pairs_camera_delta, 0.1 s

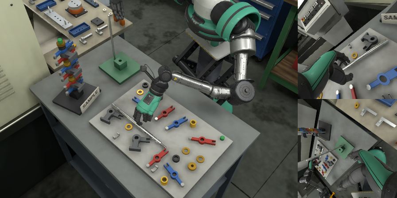R -133 -450 1443, 51 76 -41, -41 63 65, 96, tips 15 -12 123, 21 106 124, 4 106 125, -13 107 122, -28 104 102. L -19 77 1244, 1 63 77, 69 -56 45, 37, tips 15 -25 124, 25 -78 127, 7 -77 129, -10 -40 67, -22 -39 60. Base. Camera 1079, -1 -63 -77

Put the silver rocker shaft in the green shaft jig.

R: position x=+0 y=+0 z=+1 thumb thumb_x=+0 thumb_y=+0 thumb_z=+0 ring ring_x=+0 ring_y=+0 ring_z=+0 little little_x=+0 little_y=+0 little_z=+0 | L: position x=-17 y=+3 z=+8 rotation rx=+0.0 ry=+0.0 rz=-0.1 grip=-9 thumb thumb_x=+0 thumb_y=+0 thumb_z=+0 index index_x=+0 index_y=+9 index_z=-1 middle middle_x=+0 middle_y=+8 middle_z=-4 little little_x=+0 little_y=+0 little_z=+0 | base forward=+0 left=+0 turn_left=+0.0
